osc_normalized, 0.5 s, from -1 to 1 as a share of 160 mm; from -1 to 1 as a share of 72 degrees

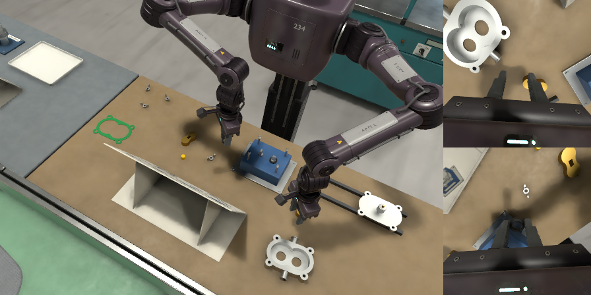R 391 -58 143, 0 0 -100, -67 -74 0, 27. L 503 261 92, 0 0 -100, -68 -73 0, 38. Base. Camera 1107 270 1088, -56 -27 -78, -49 87 5

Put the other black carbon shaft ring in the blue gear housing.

[-0.332, 0.617, -0.084, 0.000, -0.006, -0.014, 0.59, -0.001, 0.005, -0.001, 0.000, 0.000, 0.000, 0.30, 0.000, 0.000, 0.000]
